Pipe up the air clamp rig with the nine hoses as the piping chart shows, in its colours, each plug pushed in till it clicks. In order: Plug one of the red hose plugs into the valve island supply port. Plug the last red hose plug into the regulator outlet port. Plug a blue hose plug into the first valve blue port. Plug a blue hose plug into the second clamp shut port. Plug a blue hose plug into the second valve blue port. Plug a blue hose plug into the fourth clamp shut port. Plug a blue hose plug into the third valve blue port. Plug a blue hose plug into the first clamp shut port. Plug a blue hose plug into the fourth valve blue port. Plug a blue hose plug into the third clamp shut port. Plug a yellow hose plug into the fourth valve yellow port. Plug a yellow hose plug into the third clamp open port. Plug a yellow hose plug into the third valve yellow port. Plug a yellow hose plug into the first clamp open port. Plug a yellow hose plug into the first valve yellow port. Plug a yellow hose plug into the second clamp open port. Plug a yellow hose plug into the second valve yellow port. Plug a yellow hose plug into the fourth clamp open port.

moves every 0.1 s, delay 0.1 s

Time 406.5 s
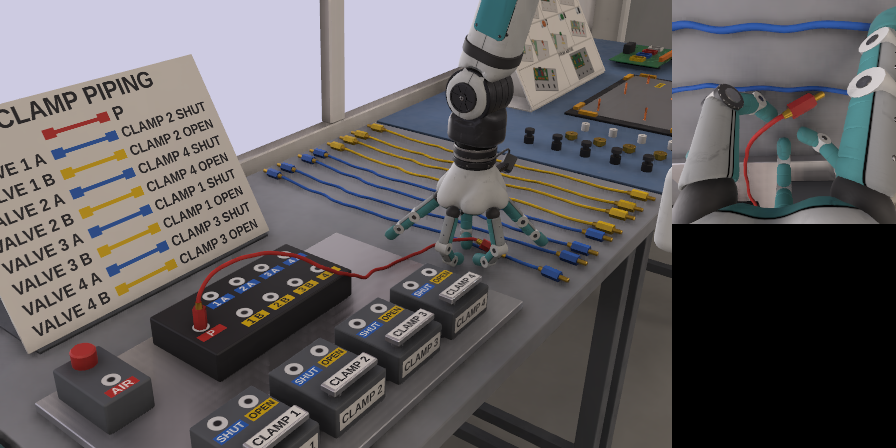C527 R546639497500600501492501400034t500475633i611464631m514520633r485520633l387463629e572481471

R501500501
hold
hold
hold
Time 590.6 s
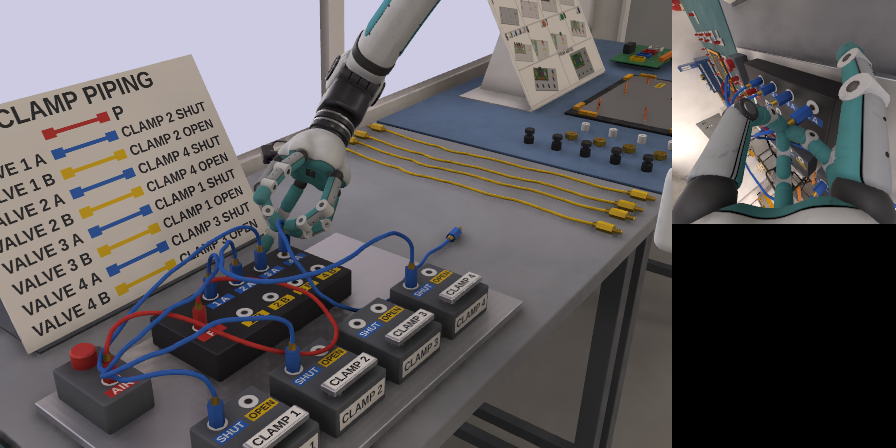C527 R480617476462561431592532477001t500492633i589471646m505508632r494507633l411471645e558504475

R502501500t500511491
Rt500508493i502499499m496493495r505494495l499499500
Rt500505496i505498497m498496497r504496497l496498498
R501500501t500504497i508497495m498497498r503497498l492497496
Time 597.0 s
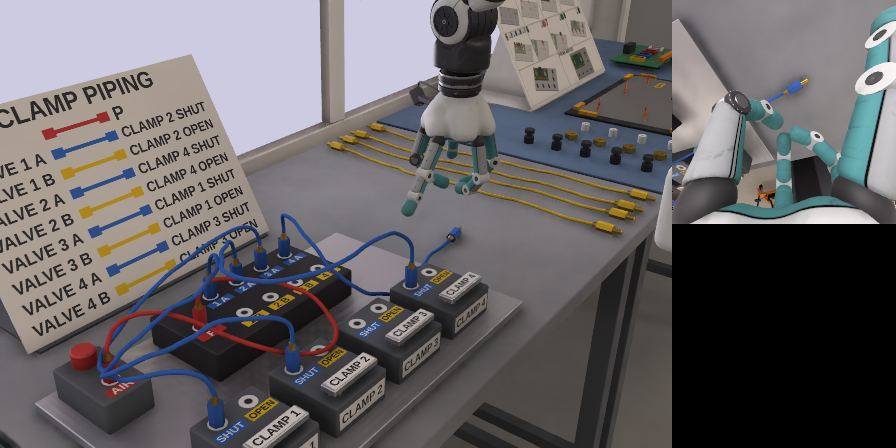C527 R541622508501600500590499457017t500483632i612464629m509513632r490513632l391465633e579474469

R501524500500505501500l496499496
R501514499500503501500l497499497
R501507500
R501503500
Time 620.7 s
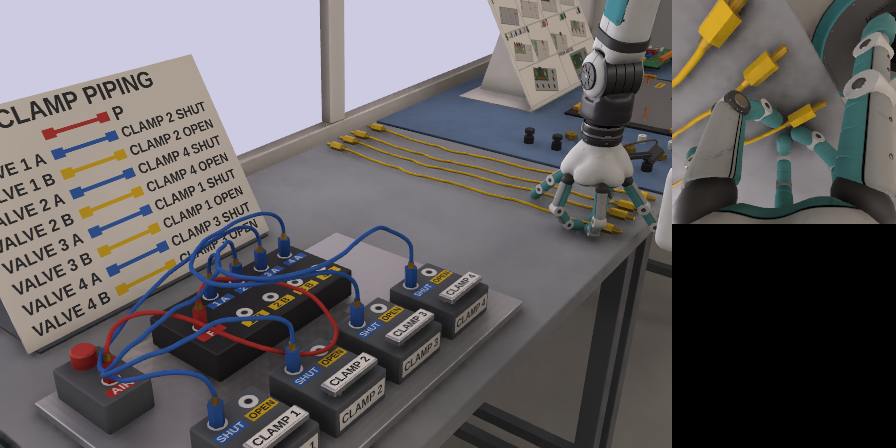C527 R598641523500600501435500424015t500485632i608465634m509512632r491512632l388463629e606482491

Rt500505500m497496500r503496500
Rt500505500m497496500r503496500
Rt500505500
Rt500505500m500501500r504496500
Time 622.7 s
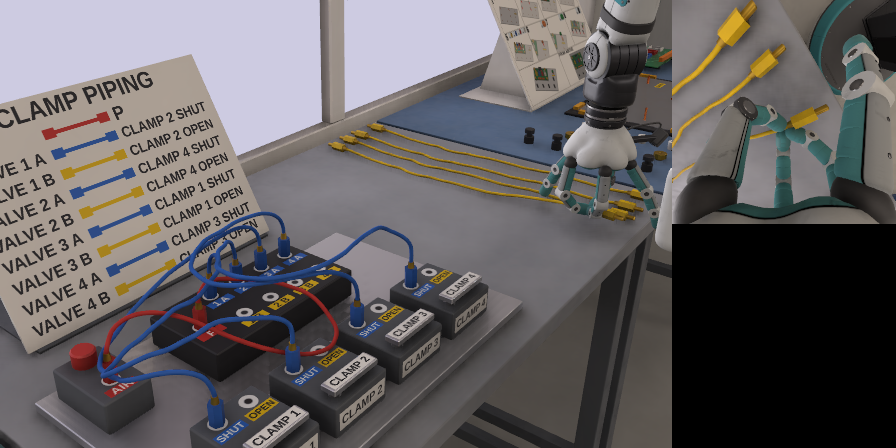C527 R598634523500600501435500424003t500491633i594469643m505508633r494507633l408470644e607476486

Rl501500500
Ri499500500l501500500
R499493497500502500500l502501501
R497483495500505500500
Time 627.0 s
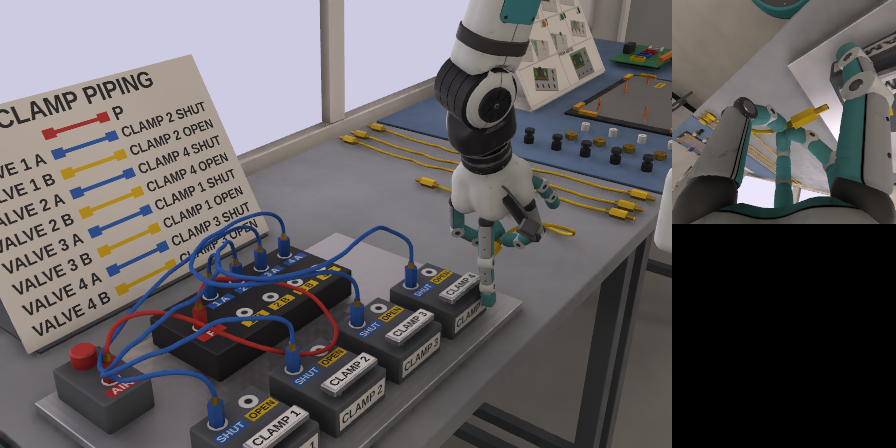C527 R552620472525591532422500562002t500491633i589471645m505508633r494507633l411471645e570467441

hold
hold
hold
R499502494
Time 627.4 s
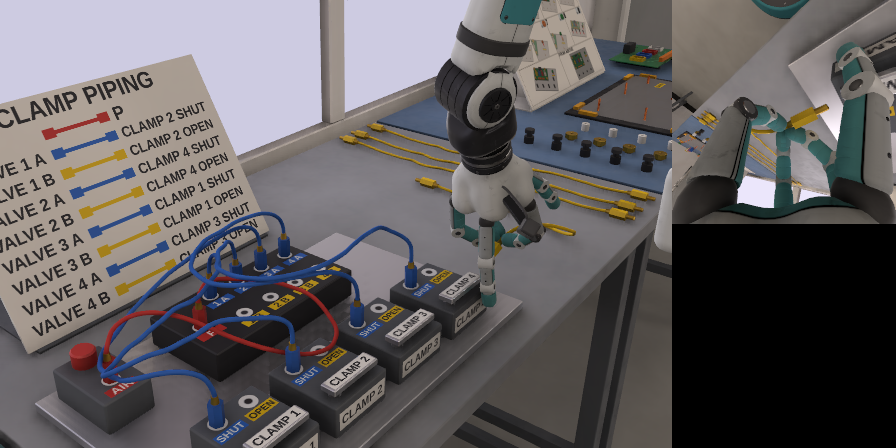C527 R553620473525591532422500562002t500491633i589471645m505508633r494507633l411471645e570467441

R498505489500501500500
R498506491
R499505496
R499502498
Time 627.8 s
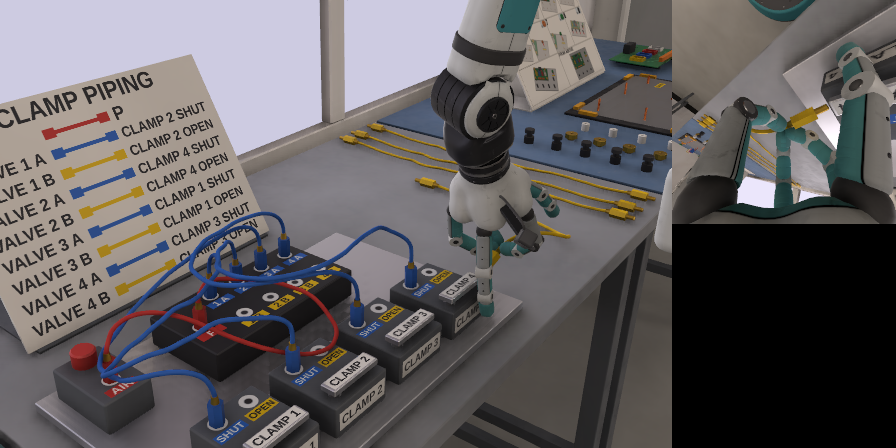C527 R551622469526591532422500563002t500491633i589471645m505508633r494507633l411471645e567469440

R500499498
R499496498
R498493497t500506495m497495496
R496492496t500508494m496494495r505495495
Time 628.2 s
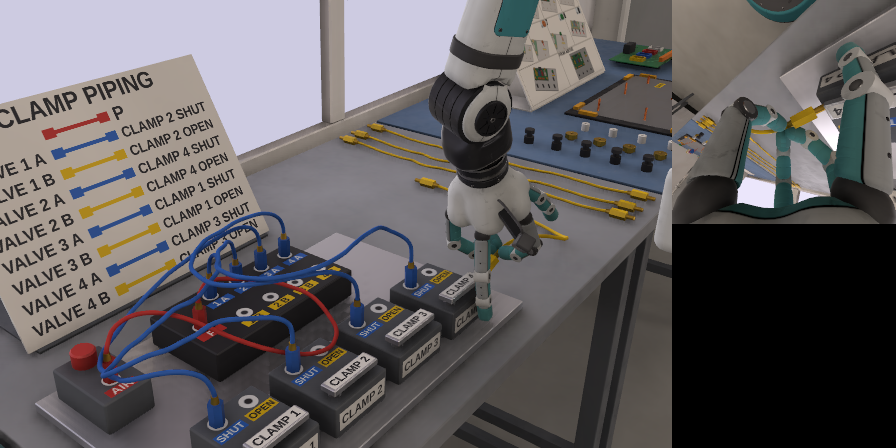C527 R551622468526591532422500563002t500491633i589471645m505508633r494507633l411471645e567468439

R496492495t500509493r505494494
R496492495m495493494r506493494
R495492495t500510491m495492493r506493493
R495493494t500511490m494491492r507492492
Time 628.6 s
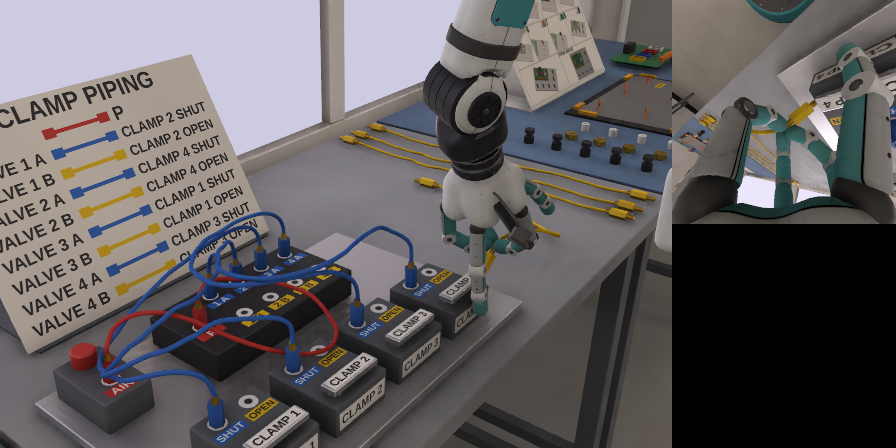C527 R549618466526591532422500563002t500492633i589471645m505508632r494507633l411471645e569466437

R495494494t500511491
R495495494t500508494i501500500m496494495r505495495l499499499
R495496494t500505496i504499498m498496497r504497497l497499498
R495497494t500504497i508498496m498497498r503498498l493497496
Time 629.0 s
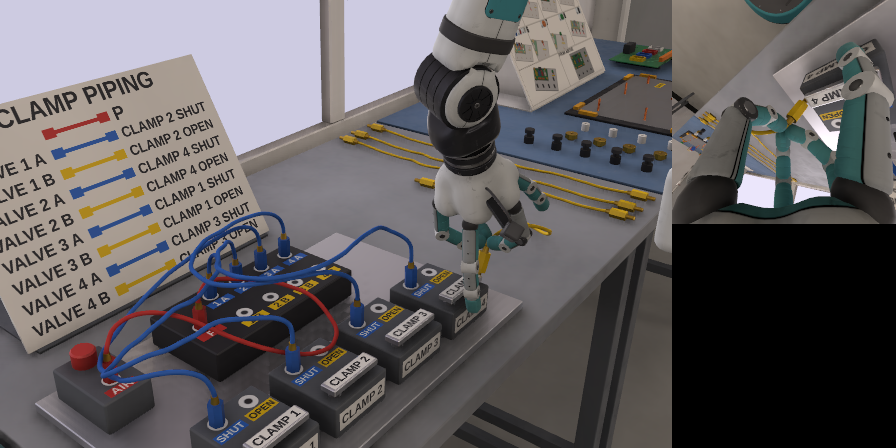C527 R546616464526591532422500563002t500492633i589471645m505507632r494507633l411471645e570466434

R496497496t500505496i509497495r503497497l491497495
R501497501m498496497r504497497
R506496506t500506495i504498497l495499497
R506496506m497495496r505496496
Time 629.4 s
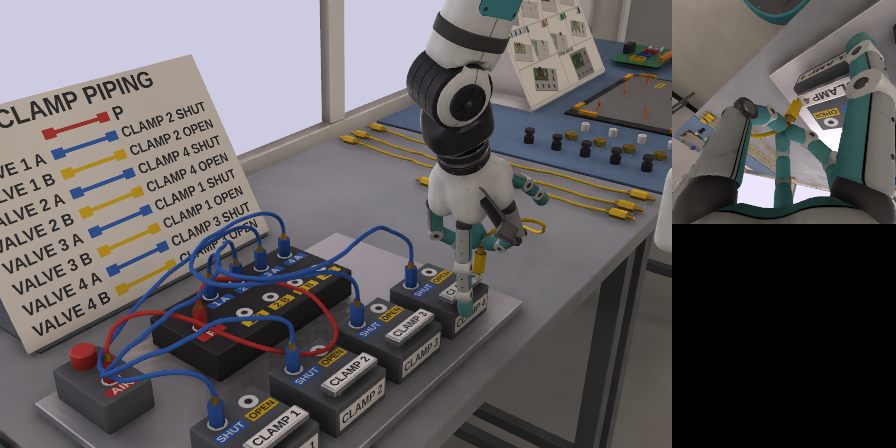C527 R545615463526591532422500563002t500491634i598468640m505508633r493507633l402468641e570465434

Rt500507494i501500500l499500500
Ri500500501m497494495r505495495l501500501
Ri496501503m497495496l505501503
R501498500t500506495i494502503r504497496l504501502
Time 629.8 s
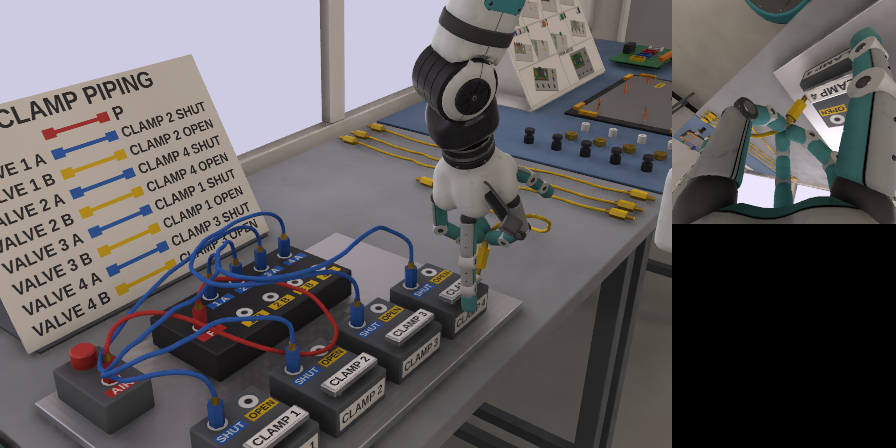C527 R546615464526591532422500563002t500491634i599468640m505508633r493507633l401468640e571465435

R502487500i496501502l504501502
R501475501499499501500i496502502l505501502
R495468502500496500500i496502502l505502502
R487466504501493499500t500504497i498501501m498497498r503498498l502501501
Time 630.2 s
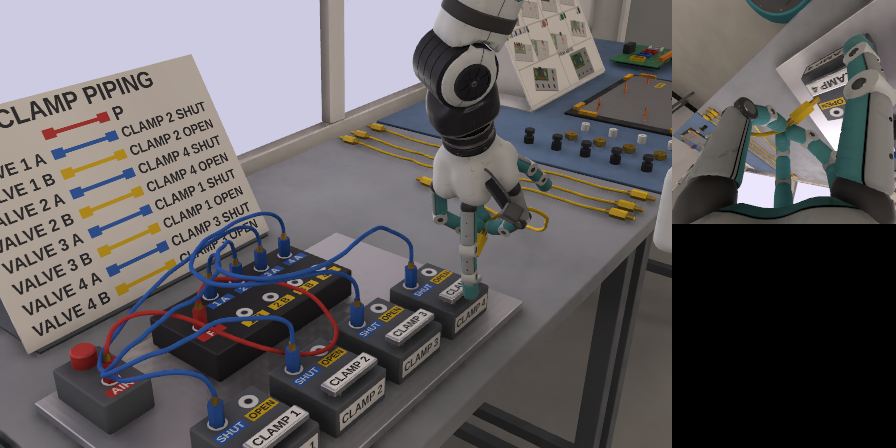C527 R545607464525592532421500562002t500492633i594470643m505507632r493507633l407469643e578460433

R473468506503488498500i503499499l497499499
R463472508505483497500i506498497l494498497
R456475509506479497500l495498497
R453476510506477498500i503499498l496499498
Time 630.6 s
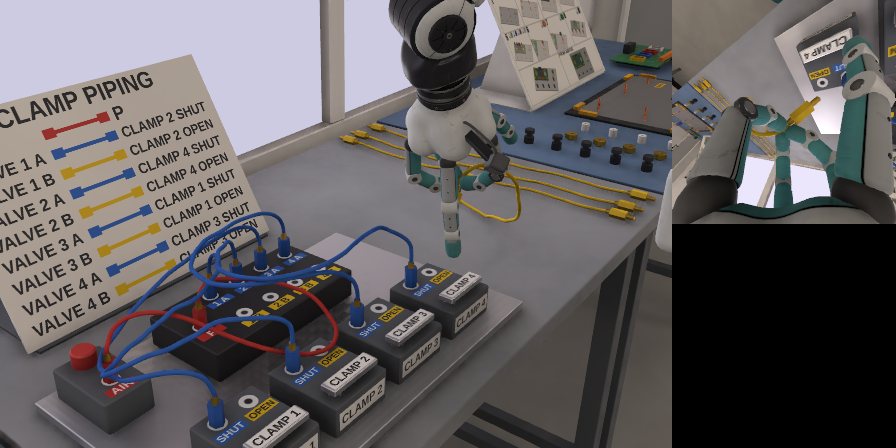C527 R531594467520589541410500544002t500491634i596469642m505507632r493507633l405469642e581458430

R452476510506477498500i503499498l496499498
R452476510507477499500i504499497l496499498
R452477510507477500500i504498497l497499498
R453481509507477500500i504498497l497499498
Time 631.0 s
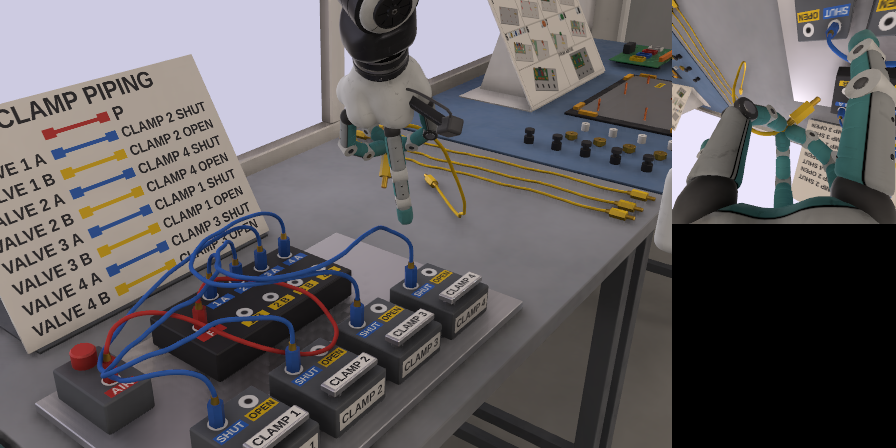C527 R509584472505584554400500509002t500491634i600468639m505508632r493507633l399467639e578460429

R458500508506480501500l497499498
R467521507505484501500i502499498
R482536504503490501500i502500499l499499499
R494543501l498499498
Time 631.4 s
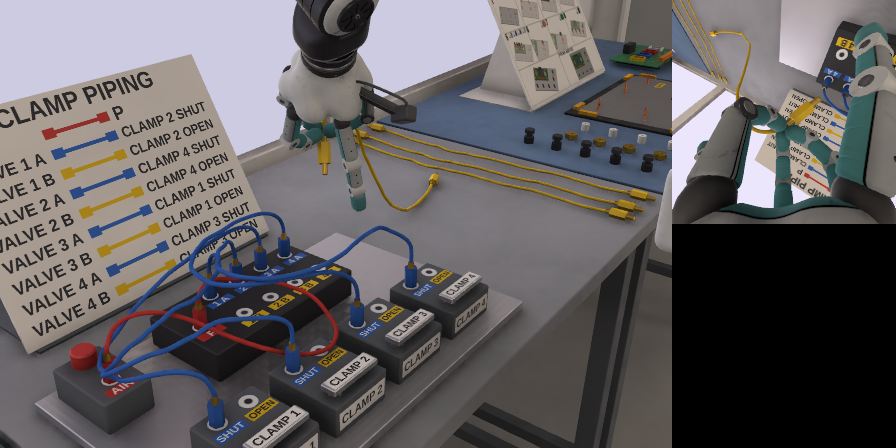C527 R491587475490579560402501482002t500491634i603466637m505508632r493507633l396466637e568466429

R501545499
R503543499l499500499
R502535500
R502525500
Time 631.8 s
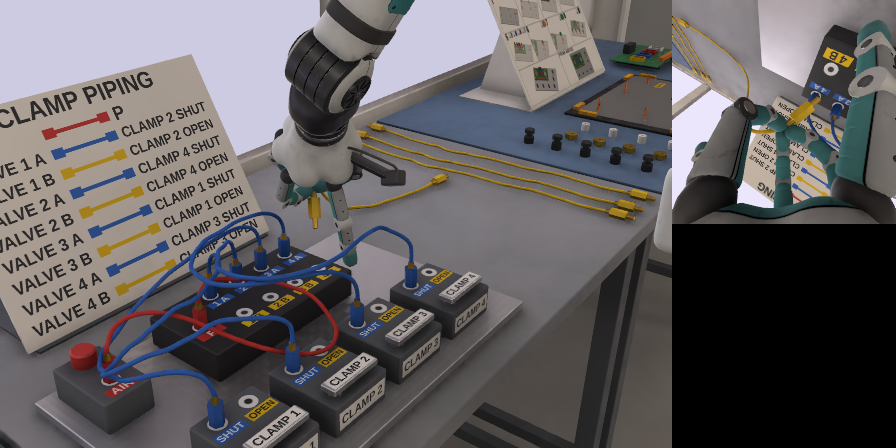C527 R490606475488579560402500481002t500491634i604466636m505508632r493507633l395466636e558476430

R502515500
R502509500i499500501l501500501
Ri497501502l503501502
Rl504501503
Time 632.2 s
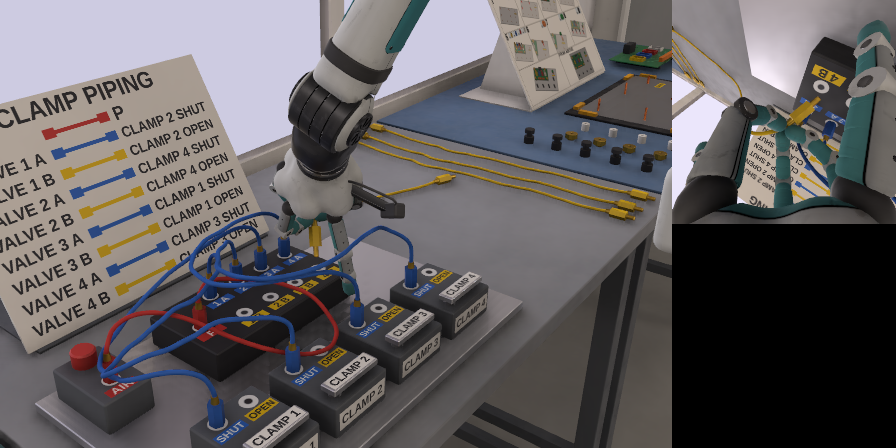C527 R490613475488579560402500481002t500491634i604466637m505508632r493507633l396466636e555479431

Rl504501503
Ri497501502l503501502
R502500500
R505504500
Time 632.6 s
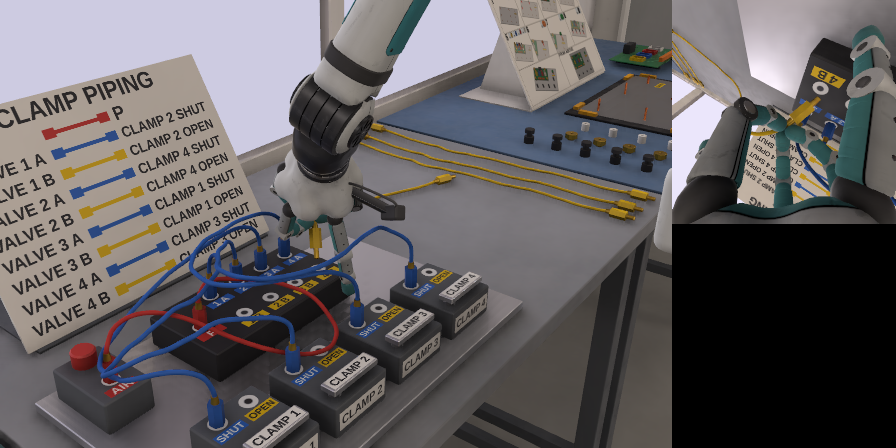C527 R490613475488579560402500481002t500491634i600468639m505508632r493507633l400467639e555479431

R508508500l501501501
R504507501
R499505503
R497504504i499500500
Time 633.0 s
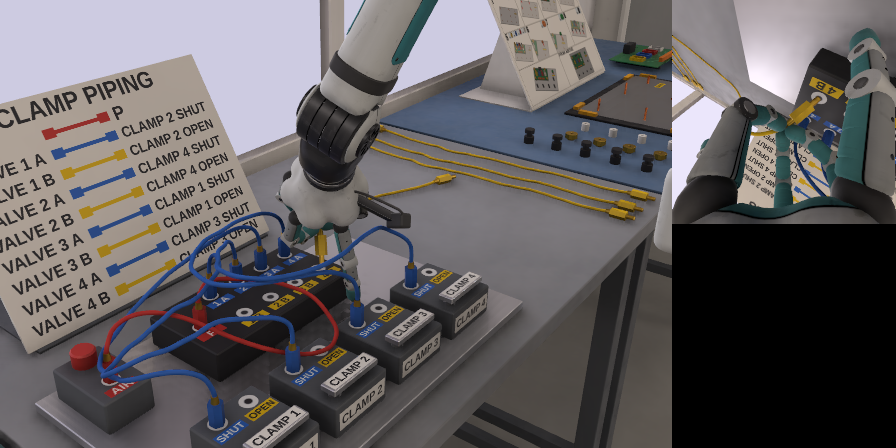C527 R491616475488579560402500481002t500491634i599468640m505508632r493507633l401468640e553481431

R498504503
R499502501
R501501499
R502502498
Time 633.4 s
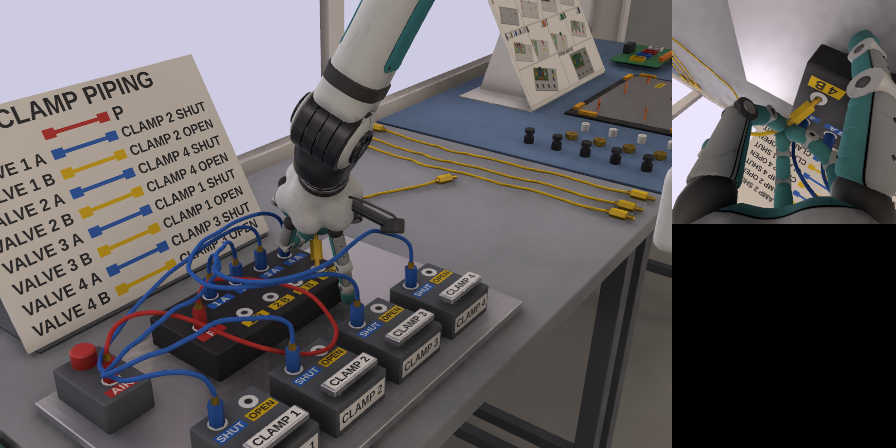C527 R490618476488579560402500481002t500491634i598468640m505507632r493507633l401468640e552482432

R502503497
R503501495t500505496i501500500r504497497l499499499
R504499493
R503499492t500506495m497496497r504496496l500500499
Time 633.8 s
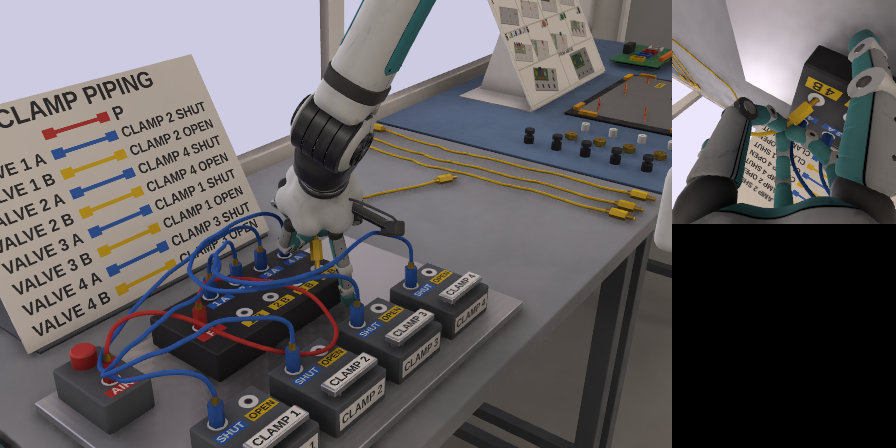C527 R491618475488579560402500481002t500491633i599468640m505508632r493507633l401468640e552482431

R502500492m497495497r505496496
R503500492t500504497i501499499m498497498r504498498l499500499
R503501492i503499498l497499498
R503501492i504499497l496498498
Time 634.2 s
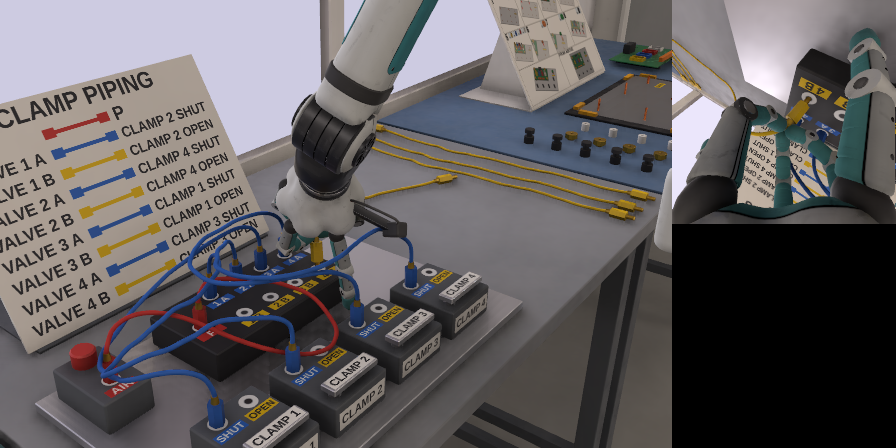C527 R491617472488579560402500481002t500492633i599468640m505508633r493507633l401468639e553481429

R503501492l496499498
R502502495i502499498m498496497r504497497
Rt500505496
R502501500i499500500l501500500
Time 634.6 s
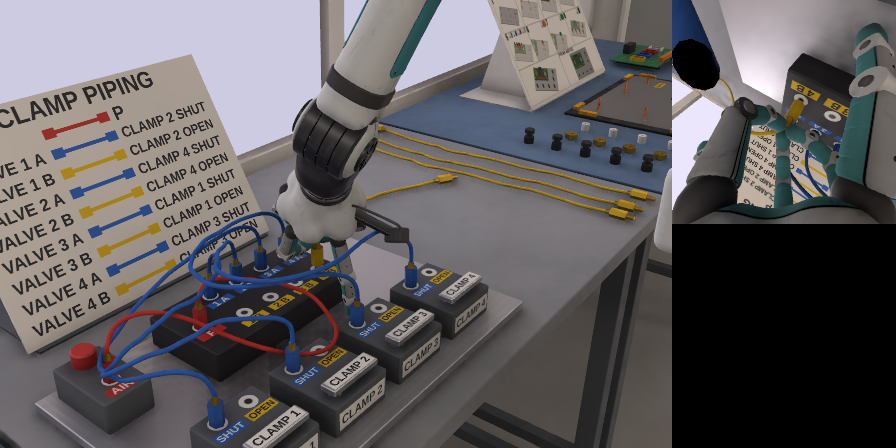C527 R491618470488579560402500481003t500491633i603467637m505508633r493507633l397467637e553481428

Rt500506495i499500501m497495496r505496496l502500501
Rt500507495i498501502m497494496l503501502
Rt500507494i498501502r505495495
Rt500508494i496501503m496493495l503501502
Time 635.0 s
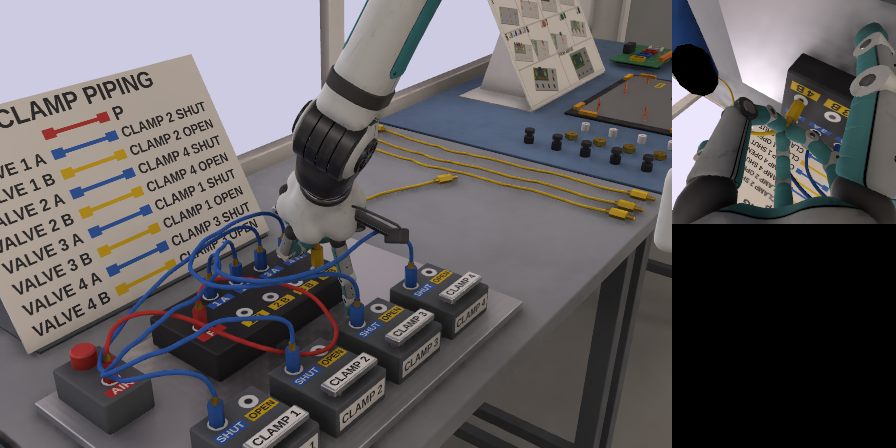C527 R491618470488579560402500480003t500491633i602467638m505508633r493507633l399467638e553481428

R502501500t500508493i496501502r506494494l503501502
R503501501t500509493i496501502m496493494l504501502
R503503501i497501502m495492494l504501502
R502505500t500510492i497501502r507493493l504501502
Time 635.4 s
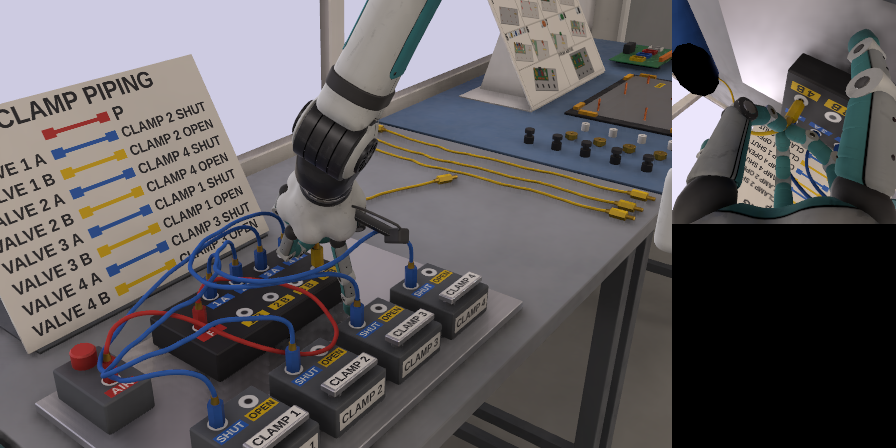C527 R491618470488579560402500480002t500492633i597468641m505508633r493507633l403468641e552482428

R502507500
R502508500t500510491i496501502m495491492r507493492l503501502
R502509500t500511491i496501502r507492492l504501502
R502509499i496501502l504501502
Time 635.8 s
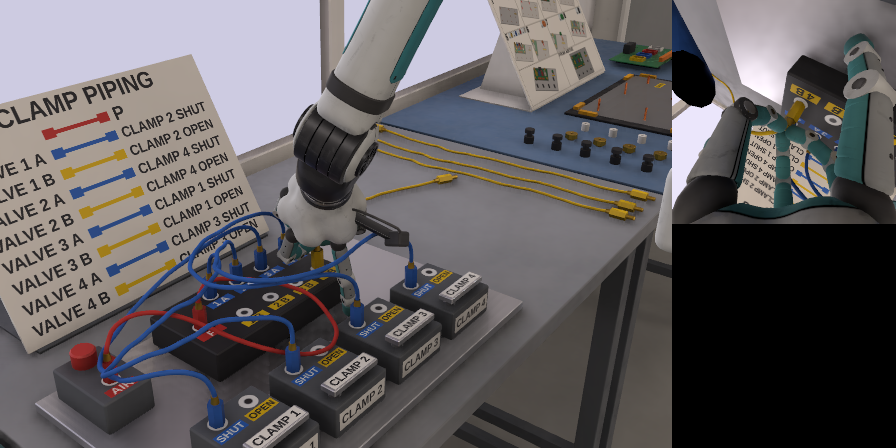C527 R491619470488579560402500481002t500492632i594469643m505508632r493507632l406469642e551483428

Rt500510493m495492494r507493494
Rt500507495i499500500m497493496r506495496l500500501
Rt500505497i503499498m498496498r504497498l497499499
Rt500504498i507498496m499496498r503498498l493498496
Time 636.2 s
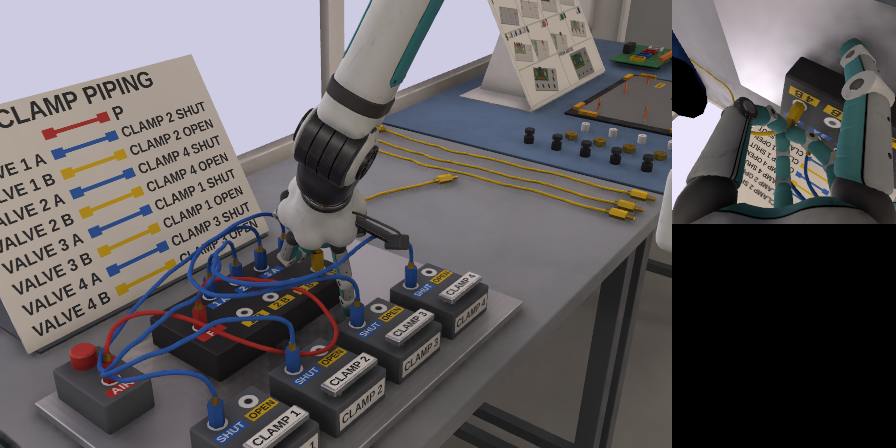C527 R491620470488579561402499481002t500492632i591470644m504508632r493506632l408470644e551483428

Ri509497495l492497495
R502506499i509497495l492497495
R502502500l494498496
R502498500t500504498i504499497l496499497
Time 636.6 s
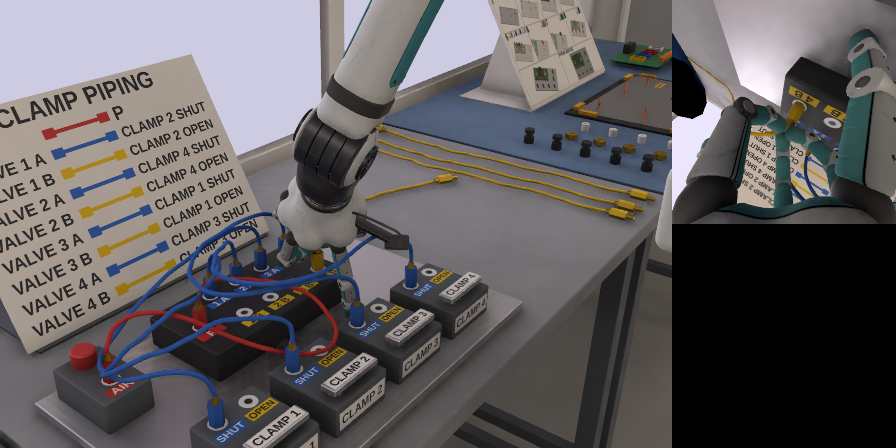C527 R491620470488579560402500481002t500492632i601467639m505508632r493507632l400467639e551483428

R501497500t500501499i504499497m500498499r502500499l495499496
Rt500496500i508498494m503502500r499504500l492498494
Rt500492500i509497493m505505500r497506500l491497493
R502499500t500492500i507498494r497506500l493498494
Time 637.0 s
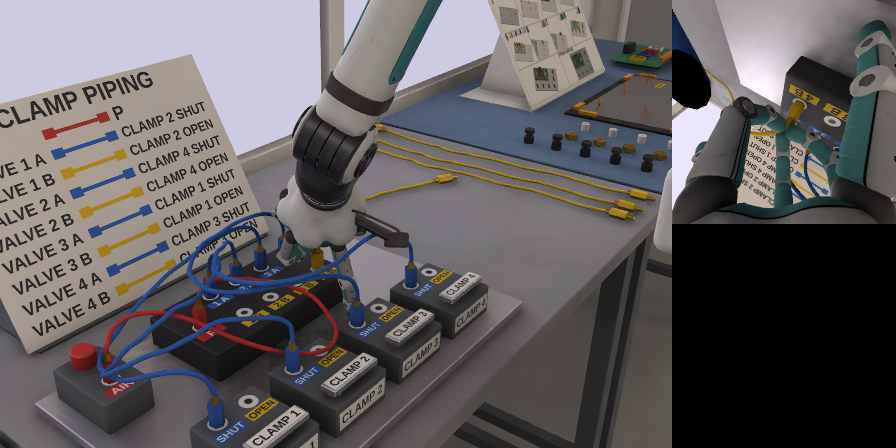C527 R491619470488579560402500480006t500489632i607465634m506509632r492508632l393465634e552482428

Rt500494500
Rt500498500r499502500
Rl498499498
Rl498499498
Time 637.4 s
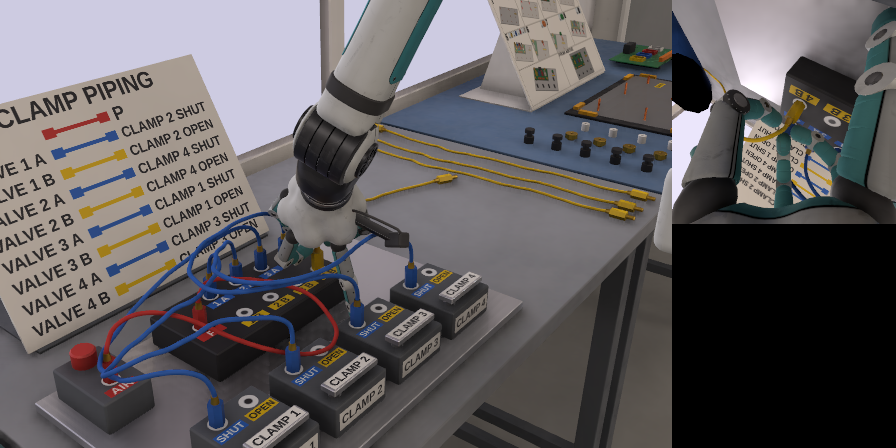C527 R491619470488579560402500481018t500482633i612464630m510513632r490513633l391465633e552482428

hold
Rl496499496
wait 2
R501489500
R501477501
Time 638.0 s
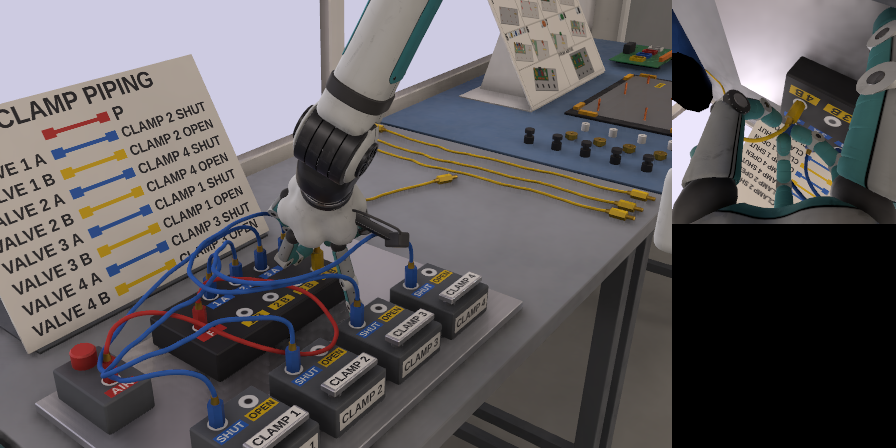C527 R491618470488579560402500481018t500483633i612464629m510513632r490513632l390464632e553481428

R502470501
R501465502t500499500m501502500r499502500
R500457503499500499500t500495500m503505500r497505500
R500450505496500499500t500492500m505507500r495507500
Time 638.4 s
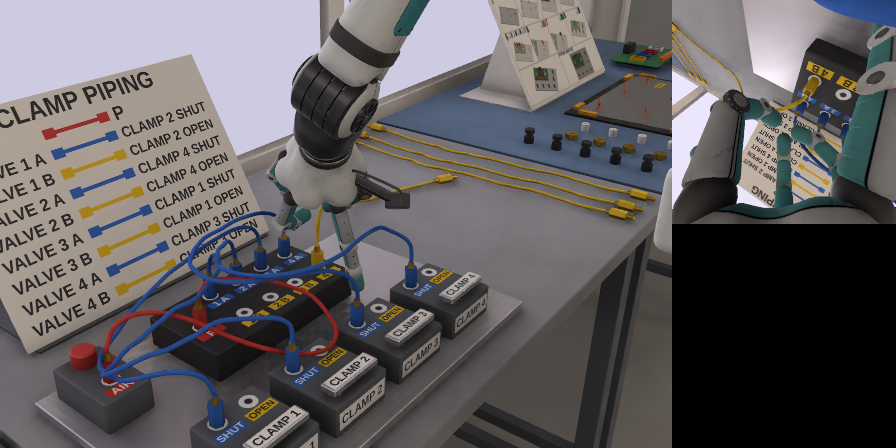C527 R491602471488579560402500480021t500481633i612464629m511515632r489515632l390464632e561472428

R501446507490501498500t500491500m506508500r494508500
R501446509484502496500
R503451513480506497500
R505459518478511498500
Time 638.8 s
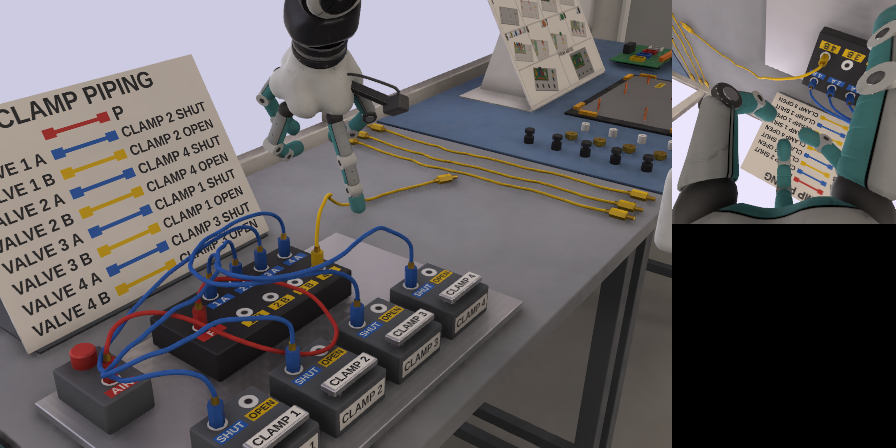C527 R491580474493591541401500485039t500473633i612464629m516522632r484522632l390464632e576461432

R509474524481519499500
R513490528487527500500
R516502530493531500500
R517507531496532500500
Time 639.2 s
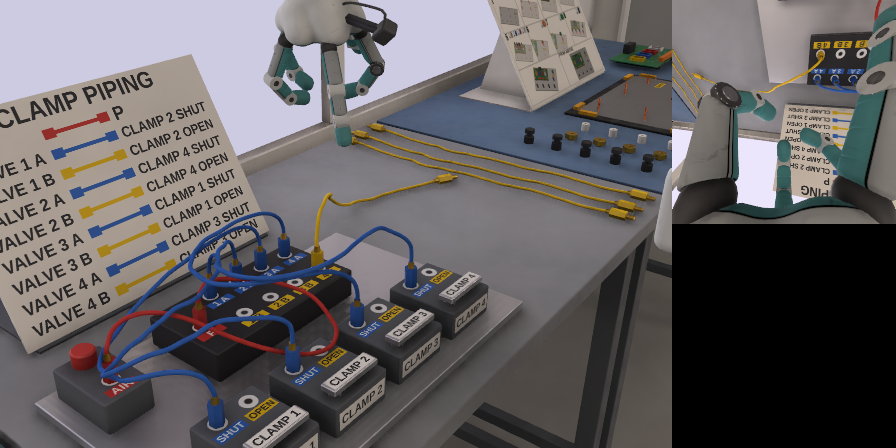C527 R496574485505598522402500522040t500472633i612464629m516523632r483523632l390464632e576462440

R518510531497532501500
R518511530498532502500
R518511530499532502500
R518511530499531501500t500502500m500499500r501499500l498499497
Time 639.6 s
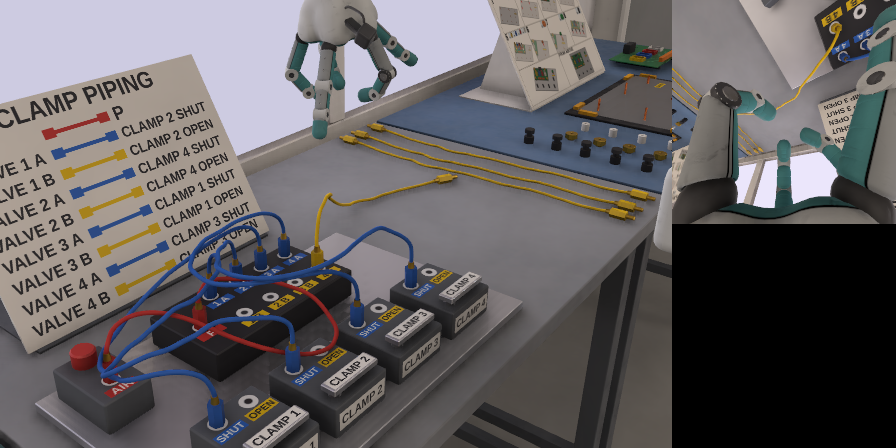C527 R503579499511598513425500566040t500472633i612464629m516523632r483523632l390464632e574466449

R518511530499531501500t500505500m498497500r503497500
R518511530499532502500t500508500m495494500r505494500
R518511530499532503500t500505500m494492500r506492500
R518511529500531503500t500504500m497496500r503496500
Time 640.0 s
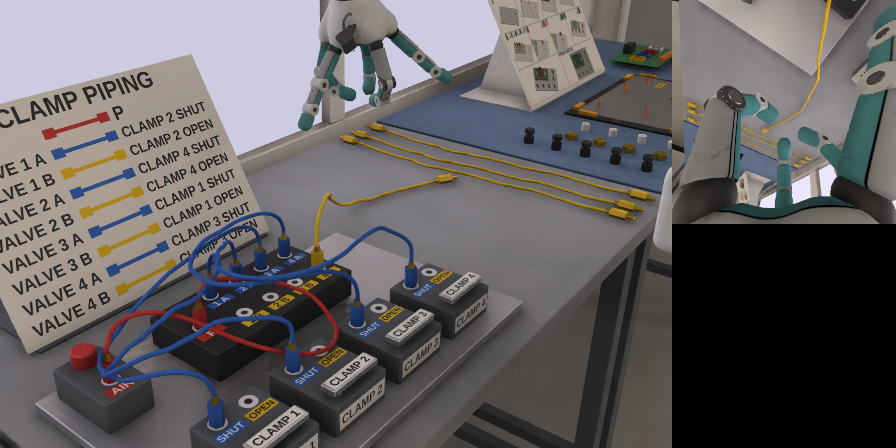C527 R511584512513599505465500594028t500479633i612464629m513518633r487518633l391465633e574470458

R519511529500531502500t500504500m497496500r503496500
R518511529500532502500t500502499m499499499r501499499l496499496
R518511530500532502500t500500499m500499500r500499500
R518511529501531503500t500500499m500499500r500499500
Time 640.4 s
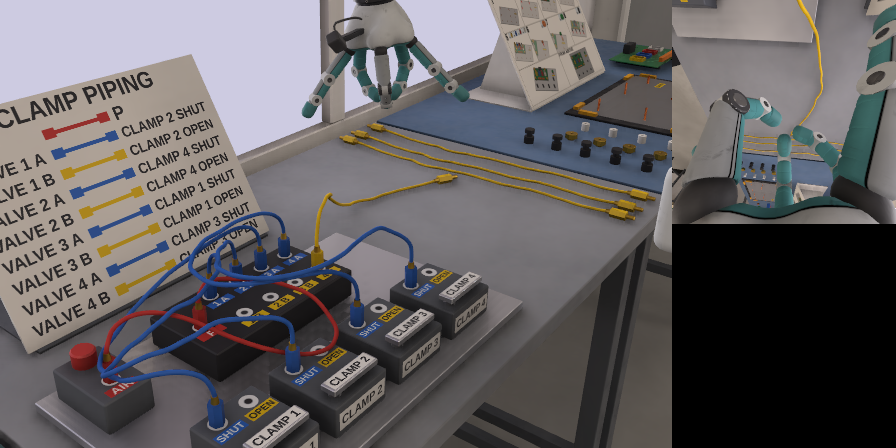C527 R518590525511599498514500599021t500482632i612464629m511515632r490515632l391465633e575475467

R518511529501531503500t500504498i498501502m498497498r502497498l497499497
R518511529501532502500t500502501i501500500m499499500r501499500l496498496
R518511529502532502500t500502499i499500501m498498498r502498498l497499497
R518511528502531502500t500499501i501499499m500501501r499501501l496498496
